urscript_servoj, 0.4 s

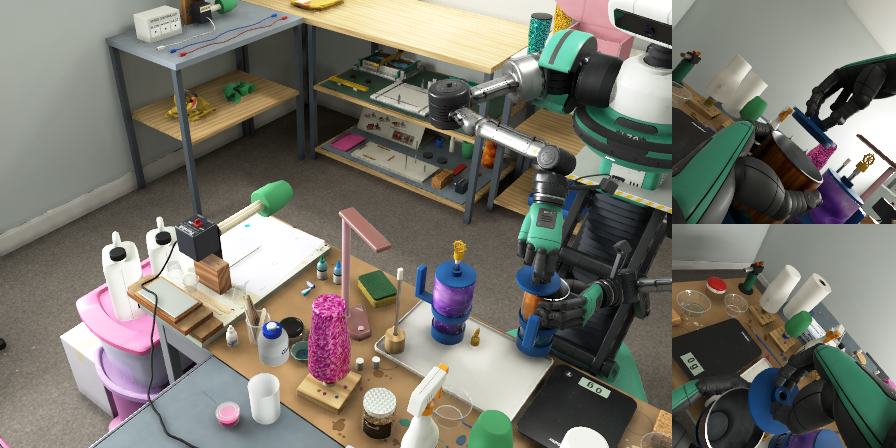R joints 85 35 -84 110 52 -72 58, 498 -7 243, 0 0 -100, 94 34 0, 16, tips 14 31 124, 24 61 124, 6 63 125, -10 43 56, -22 42 51. L joints 41 41 -90 104 105 56 20, 462 -6 158, 50 -86 -4, -85 -48 -22, 70, tips 36 -6 123, 21 -93 124, 3 -89 125, -15 -86 122, -29 -85 110. Torso joints 286. Base. Camera 1502 286 1051, -63 -51 -58, -63 78 0
servoj([1.4810, 0.6078, -1.4594, 1.9143, 0.9047, -1.2616, 1.0168]) # right
rq_move(212) # right
set_thumb([0.014, 0.031, 0.124]) # right
set_index([0.024, 0.061, 0.124]) # right
set_middle([0.006, 0.063, 0.125]) # right
set_ring([-0.010, 0.043, 0.056]) # right
set_little([-0.022, 0.042, 0.051]) # right
servoj([0.7087, 0.7210, -1.5684, 1.8149, 1.8358, 0.9714, 0.3487]) # left
rq_move(70) # left
set_thumb([0.036, -0.006, 0.123]) # left
set_index([0.021, -0.093, 0.124]) # left
set_middle([0.003, -0.089, 0.125]) # left
set_ring([-0.015, -0.086, 0.122]) # left
set_little([-0.029, -0.085, 0.110]) # left
set_torso([0.286])
set_base([0.000, 0.000, 0.0000])

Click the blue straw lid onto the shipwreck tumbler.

servoj([1.4698, 0.6138, -1.4888, 2.0253, 0.8611, -1.3066, 1.1181]) # right
rq_move(251) # right
set_thumb([0.015, 0.048, 0.118]) # right
set_index([0.023, 0.058, 0.123]) # right
set_middle([0.005, 0.052, 0.120]) # right
set_little([-0.021, 0.042, 0.051]) # right
servoj([0.7072, 0.7157, -1.5707, 1.8012, 1.8323, 0.9686, 0.3457]) # left
rq_move(110) # left
set_thumb([0.029, -0.066, 0.105]) # left
set_index([0.021, -0.054, 0.120]) # left
set_middle([0.004, -0.069, 0.122]) # left
set_ring([-0.013, -0.077, 0.121]) # left
set_little([-0.029, -0.084, 0.110]) # left
